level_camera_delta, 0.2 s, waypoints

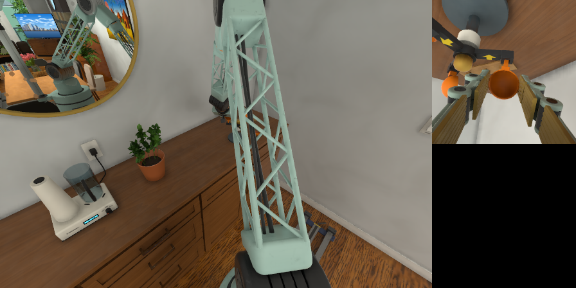R 85 597 1089, 19 67 72, -96 -3 28, 48. Camera 778, 0 61 79, 100 0 0

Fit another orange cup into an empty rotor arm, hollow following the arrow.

R498509500499500495490
